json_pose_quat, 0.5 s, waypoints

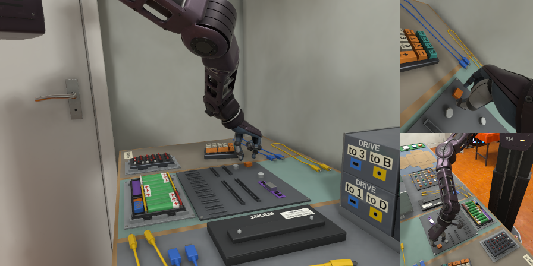R 580 -194 33, -1 1 -100, 89 -46 -1, 17, tips 13 18 105, 13 60 106, 5 37 63, -8 33 56, -18 33 50. Base. Camera -119 -626 290, 73 64 -22, 65 -76 -5
{"arm": {"position": [0.580, -0.194, 0.033], "rotation": [0.004, -0.854, -0.520, 0.002], "gripper": 0.017, "thumb": [0.013, 0.018, 0.105], "index": [0.013, 0.060, 0.106], "middle": [0.005, 0.037, 0.063], "ring": [-0.008, 0.033, 0.056], "little": [-0.018, 0.033, 0.050]}, "base": [0.000, 0.000, 0.000]}

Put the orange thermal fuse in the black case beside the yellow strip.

{"arm": {"position": [0.585, -0.196, 0.029], "rotation": [0.002, -0.856, -0.518, 0.001], "middle": [0.005, 0.037, 0.062]}}
